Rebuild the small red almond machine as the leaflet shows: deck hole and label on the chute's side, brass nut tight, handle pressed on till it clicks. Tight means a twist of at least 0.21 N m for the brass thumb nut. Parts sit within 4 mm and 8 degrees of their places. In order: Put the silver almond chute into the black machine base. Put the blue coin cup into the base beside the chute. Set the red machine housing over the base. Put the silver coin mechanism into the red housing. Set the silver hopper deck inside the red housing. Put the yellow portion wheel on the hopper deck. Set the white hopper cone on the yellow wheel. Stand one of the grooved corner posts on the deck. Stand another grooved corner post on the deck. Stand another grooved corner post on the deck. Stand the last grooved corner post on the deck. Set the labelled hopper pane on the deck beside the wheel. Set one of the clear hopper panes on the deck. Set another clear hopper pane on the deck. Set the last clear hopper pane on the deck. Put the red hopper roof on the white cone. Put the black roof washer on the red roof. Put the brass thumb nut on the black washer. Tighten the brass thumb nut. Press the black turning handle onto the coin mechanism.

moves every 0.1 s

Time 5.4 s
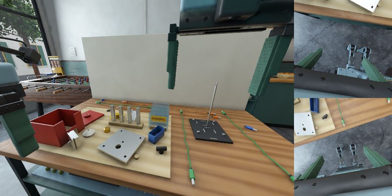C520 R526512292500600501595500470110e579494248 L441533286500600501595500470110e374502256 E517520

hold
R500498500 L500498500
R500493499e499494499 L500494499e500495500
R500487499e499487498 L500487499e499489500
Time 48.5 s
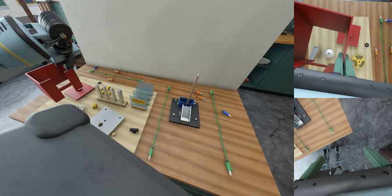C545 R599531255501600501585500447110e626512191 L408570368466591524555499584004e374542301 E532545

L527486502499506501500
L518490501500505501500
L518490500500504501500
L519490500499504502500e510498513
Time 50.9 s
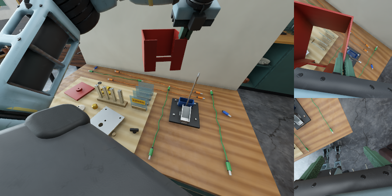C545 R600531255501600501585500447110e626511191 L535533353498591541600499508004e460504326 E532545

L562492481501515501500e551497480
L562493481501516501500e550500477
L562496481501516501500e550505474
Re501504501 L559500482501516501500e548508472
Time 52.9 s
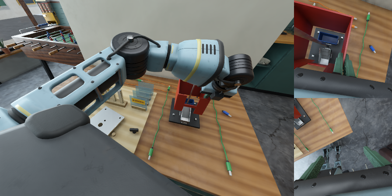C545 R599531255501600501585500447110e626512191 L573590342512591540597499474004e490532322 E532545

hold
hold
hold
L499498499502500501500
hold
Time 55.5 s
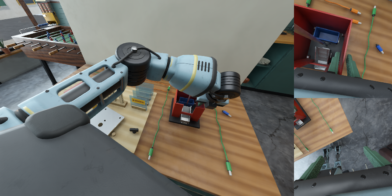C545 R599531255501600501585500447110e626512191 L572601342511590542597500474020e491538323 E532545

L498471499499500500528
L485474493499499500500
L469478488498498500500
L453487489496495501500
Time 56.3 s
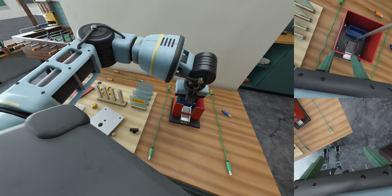C545 R599531255500600501585500447110e626512191 L541591338505595532599498488048e463530334 E532545

L436507500492489502500e445500509
L437507500491489501500
L438507500491490500500
L437508500491490501500
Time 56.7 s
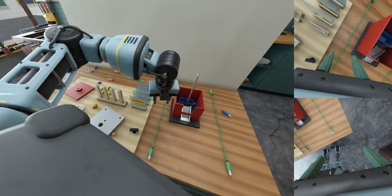C545 R600531255500600501585500447110e627512191 L515594338501598521600498503048e438531337 E532545

L437508500491490501500
L438508500491489500500
L439507500492489499500e438509481
L439506500492490499500e438509475
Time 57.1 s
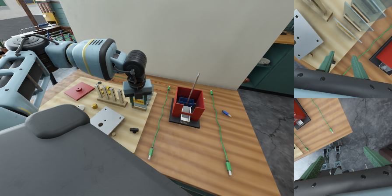C545 R600531255500600501585500447110e627512191 L488597338500600509598498518048e412536332 E532545

L439506500492490499500e441510470
L439507500492490499500
L440506500492490498500
L440506500492490498500
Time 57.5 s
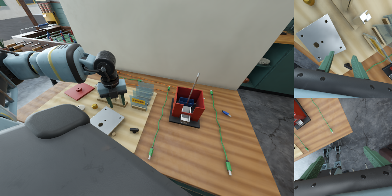C545 R600531255500600501585500447110e627512191 L462600337503600497594498533048e387541317 E532545

L440506500492490498500
L440506500492490497500
L440506501493490497500
L441506500493490497500
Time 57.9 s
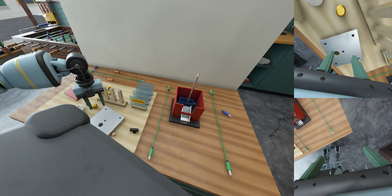C545 R600531255500600501585500447110e627512191 L436602337509599486589498546048e371547297 E532545

L441506500493490497500e480510461
L441506501493490497500e484511465
L441506501493490496500e489510471
L441505502494490496500e492506475
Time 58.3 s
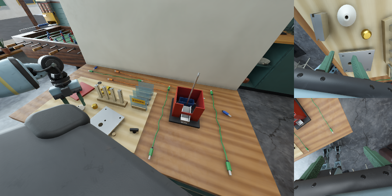C545 R600531255501600501585500447110e627512191 L411605338518596478581498559048e364551282 E532545

L443507501494490496500e495503483
L453510501495492497500e497502490
L467513501497495498500
L483509501498497499500
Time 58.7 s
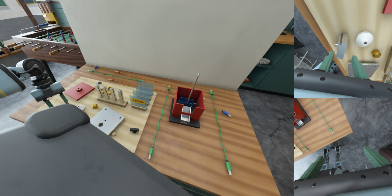C545 R600531255501600501585500447110e627512191 L391609338526593474573498568048e363552277 E532545

L494504500499499500500
hold
hold
hold
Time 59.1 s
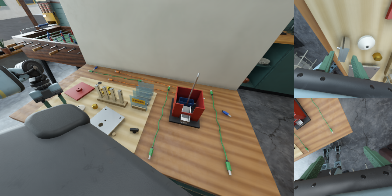C545 R600531255501600501585500447110e627512191 L389610338527593473572499569048e363552277 E532545

hold
L501500501
hold
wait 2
L501508499500499500500
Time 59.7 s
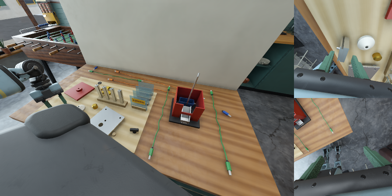C545 R600531255501600501585500447110e627512191 L390610338527593474572499569048e363552277 E532545

L502516498
L502520498
L501518500
L500511500
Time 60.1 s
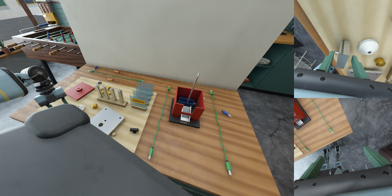C545 R600531255501600501585500447110e627512191 L390618338527593474572499569048e363552278 E532545

hold
hold
L500499500500500500460
L500500500500500500460
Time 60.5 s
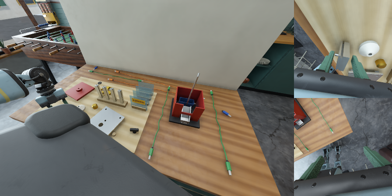C545 R600531255501600501585500447110e627512191 L390619338527593474572499570044e363552278 E532545

L500500500500500500460
L500500500500500500470
hold
hold
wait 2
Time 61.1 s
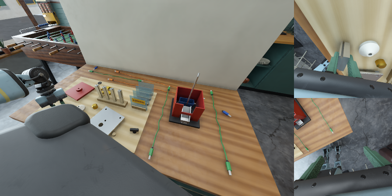C545 R600531255501600501585500447110e627512191 L390619338527593474572499569024e363552278 E532545

L500494500e500503499
L502487500e499503496
L511477500500498500500e500501498
L523470500500497500500e500497500
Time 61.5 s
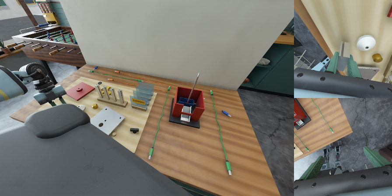C545 R600531255501600501585500447110e627512191 L394612338527593474571499571024e363553277 E532545

L541475499499496500500e502498506
L556481500500495500500e504498514
L563486500499494499500e506498519
L564486500500494499500e507496523
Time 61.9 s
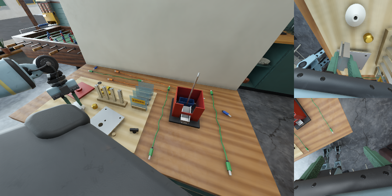C545 R599531255501600501585500447110e626512191 L417603337529593476565500576024e364551282 E532545

L563488499500494499500
L563487500500493499500
L564486500500493499500
L564486500500494500500
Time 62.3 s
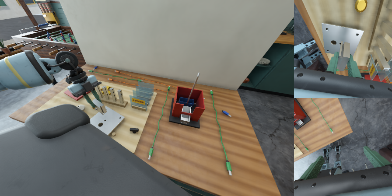C545 R599531255501600501585500447110e627512191 L444598337531593479558499582024e369548294 E532545

L564487500500494500500
L564487500500493499500
L564487500500493499500
L563487500500493499500e537484539
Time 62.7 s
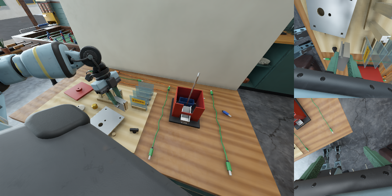C545 R599531255501600501585500447110e627512191 L471592337532593482550500587024e382543311 E532545

L563487500500494499500e542481537
L563486501500494499500e547481535
L564487501500493499500
L563487501500493499500
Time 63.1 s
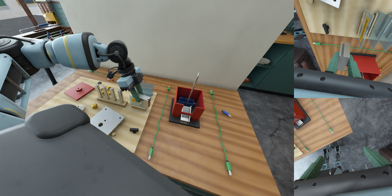C545 R600531255501600501585500447110e627512191 L497587337534593484541500591024e401536326 E532545

L564486500501494499500
L563486500501494500500e556484519
L564486500500493500500e558482514
L564487501500493499500
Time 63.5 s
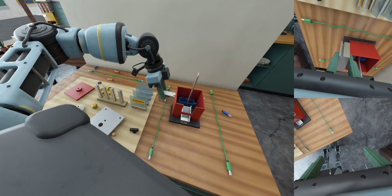C545 R600531255501600501585500447110e626512191 L524581337535593488532500595024e425529335 E532545

L564493502500494499500
L561502502501495499500
L552514503501496499500
L539522504
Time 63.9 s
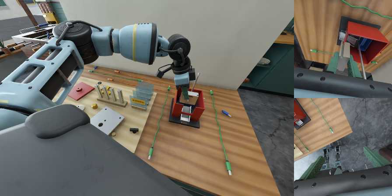C545 R600531255501600501585500447110e626512191 L548584338536593490526500597024e449528337 E532545

L520517503
L506506502
hold
hold
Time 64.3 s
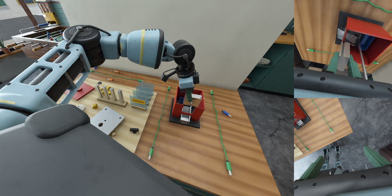C545 R600531255501600501585500447110e627512191 L551587338537592491526499597024e455531336 E532545

L500502501
L500505501
L500507501
L500507500
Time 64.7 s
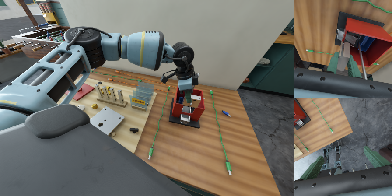C545 R600531255501600501585500447110e627512191 L551589338537592490526500597024e455532337 E532545

L500504500
hold
hold
L500511500
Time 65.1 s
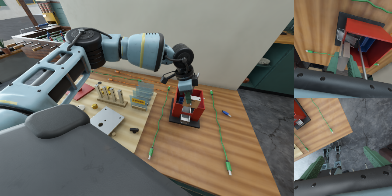C545 R600531255501600501585500447110e627512191 L551590338537592491526499597024e455532337 E532545

L500522500e502507501
L499527500
L500523500
L500517500
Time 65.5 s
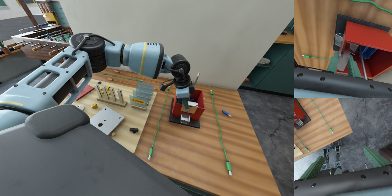C545 R599531255501600501585500447110e626512191 L551601338537593491526499597024e456536337 E532545

L500512500500500500516
L500505500
hold
hold
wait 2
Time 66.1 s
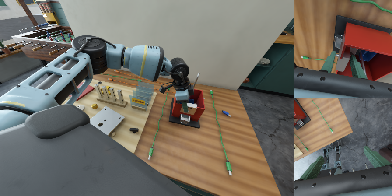C545 R599531255501600501585500447110e626512191 L551603338537592491526499597040e456538337 E532545

L500493500
L500487500
L500483500
L497483500500499501536
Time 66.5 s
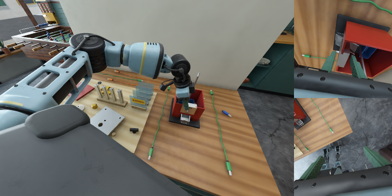C545 R599531255501600501585500447110e626512191 L551599338537592491526499597040e456536337 E532545

L482480499500498501500
L465479497500496501500
L449485496500490502500e452483499
L441494496500484503500e447485496
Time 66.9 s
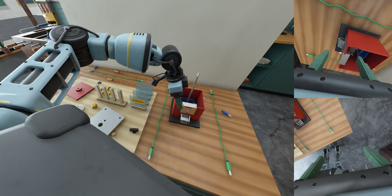C545 R599531255500600501585500447110e626512191 L541591337536593493521500598076e442530337 E532545

L437500496500481504500
L436505496500480506500
L436506499500478506500
L435509502499478505500
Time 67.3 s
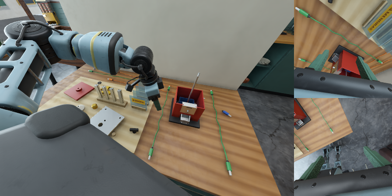C545 R599531255500600501585500447110e626512191 L511592336530595504488500599076e419528333 E532545

L436511507498478505500e449509481
L437514510498478505500e453511478
L438516513498478505500
L438517514498479505500
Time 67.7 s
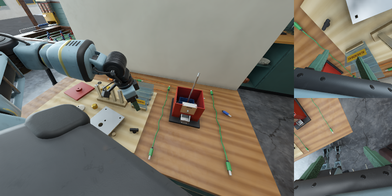C545 R599531255500600501585500447110e626512191 L484598340522597510457501590076e397534323 E532545

L438518510498480505500
L438519504498481505500
L439520496497482504500
L440521488497482504500
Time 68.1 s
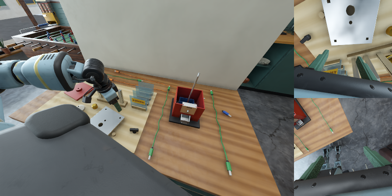C545 R600531255500600501585500447110e627512191 L458606341514598511433501574076e379544308 E532545

L444521480497483503500
L448522475498484503500e471525446
L458524476498487503500e479520454
L471523482498490502500e488512468
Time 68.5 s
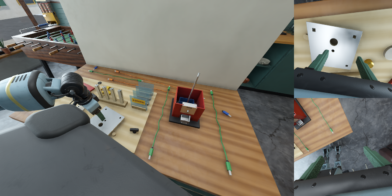C545 R600531255501600501585500447110e627512191 L436616332508599510418501557076e367554287 E532545

L485515490
hold
hold
L500500500
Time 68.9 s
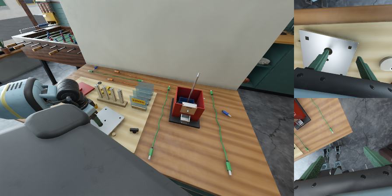C545 R600531255501600501585500447110e627512191 L432620329506599509415501553076e365555282 E532545

hold
L500503500
L500505501
L500506501
L500506500
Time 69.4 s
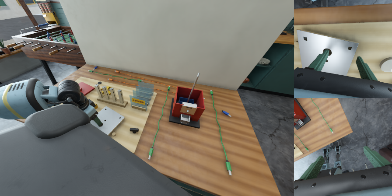C545 R600531255501600501585500447110e627512191 L432622329506599509415500553076e365555283 E532545

L500507500e500495503
L500506500e501494504
L500504500e500496502
hold
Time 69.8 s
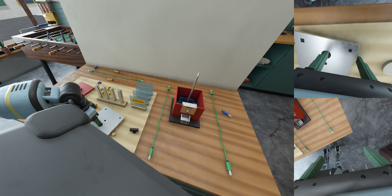C545 R599531255501600501585500447110e626512191 L432624329506599509415500553076e365553284 E532545

hold
hold
L500500500500500500460
L500500500500500500460
L500500500500500500460
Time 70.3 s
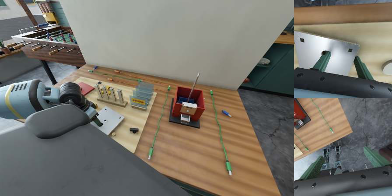C545 R599531255501600501585500447110e626512191 L432624329506599509415501553062e365553284 E532545

L500500500500500500490
L500500500500500500490
L500500500500500500490
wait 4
L500494500
L500486500
L504469501
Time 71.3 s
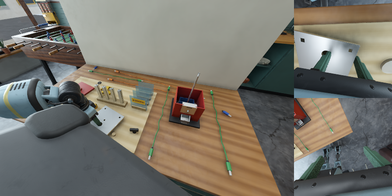C545 R599531255501600501585500447110e627512191 L432621329506599509415500553062e365553283 E532545

L507452503502499499500
L515443509503498499500e504498512
L524443514504498499500e510494527
L536448520506498498500
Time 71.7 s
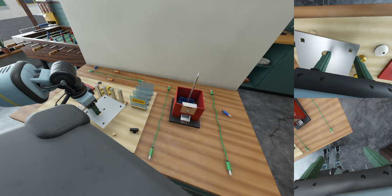C545 R600531255501600501585500447110e627512191 L438600333506599512415499552062e367552289 E532545

L544455523508497498500
L550461521509496497500
L554463515508496496500
L556464507507497494500
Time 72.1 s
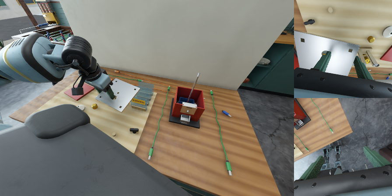C545 R600531255501600501585500447110e627512191 L458583341507597524412495547062e380541309 E532545

L557466501506497493500e539470533
L558469498504496493500e544468531
L560470498502496494500e549468529
L561473501500496494500e551472525
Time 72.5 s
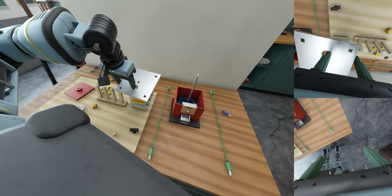C545 R600531255501600501585500447110e627512191 L483569341513594530409500541062e399527324 E532545

L561476503499496495500e554473520
L561480505497496496500e556476516
L562483506495496498500
L562486508493496500500
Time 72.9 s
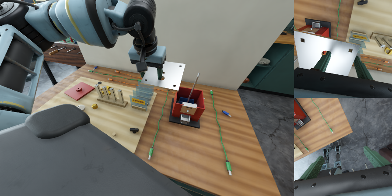C545 R600531255501600501585500447110e627512191 L509561343515595526407505535062e425517331 E532545

L562489508493496502500
L559491508493496504500
L556493508493496505500
L548500507494496504500
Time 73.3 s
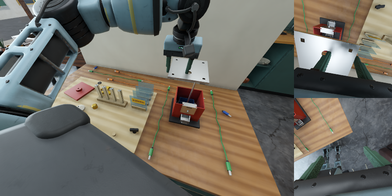C545 R600531255501600501585500447110e626512191 L535557346507599515404503529062e455514332 E532545

L538507506495497503500
L522507504497498502500
hold
L499499502
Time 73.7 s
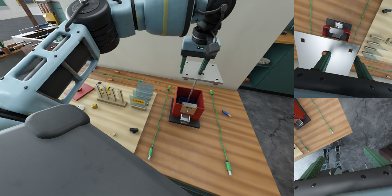C545 R599531255501600501585500447110e626512191 L546559347502599510403500525062e469516329 E532545

hold
hold
hold
L501501500501500498500
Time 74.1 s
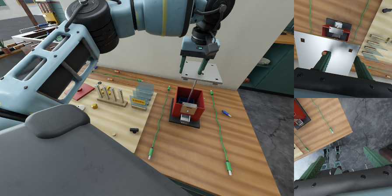C545 R600531255501600501585500447110e626512191 L545560348503599510403500525062e469516329 E532545

L500503500
L500505500
L500506500
hold
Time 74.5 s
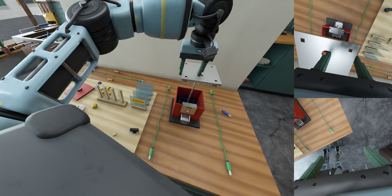C545 R600531255501600501585500447110e627512191 L546562348504599511403501525062e468517330 E532545

L500501500
hold
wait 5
L501499499
L501501498
